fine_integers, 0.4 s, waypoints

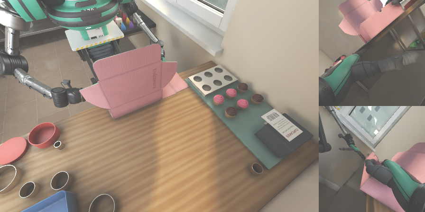R 354 -48 863, 5 57 -82, -1 82 57, 0, tips 51 80 75, 19 29 86, 5 32 84, -9 28 87, -40 123 85. L 274 249 760, 49 -24 -84, -75 38 -55, 96, tips 120 -1 49, 27 -144 97, 4 -153 102, -17 -145 97, -39 -123 85. Base. Camera 864 -83 1397, -51 29 -81, 50 87 0
35360,-4841,86277,111,29480,9167,0,5091,7999,7481,1939,2942,8618,528,3188,8413,-897,2814,8677,-3996,12279,8492,27363,24887,76034,-14377,23424,-6904,9600,12006,-97,4858,2666,-14361,9692,385,-15319,10165,-1750,-14504,9723,-3851,-12338,8497,0,0,0

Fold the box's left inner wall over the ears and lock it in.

35429,-4831,84662,260,29629,9369,0,4866,8167,7433,1933,2839,8488,533,3000,8194,-867,2593,8361,-3943,12277,8496,27917,25376,77456,-14041,23986,-6761,9600,11958,-17,4931,2713,-14362,9665,387,-15320,10162,-1743,-14502,9727,-3790,-12335,8448,9,-5,-3
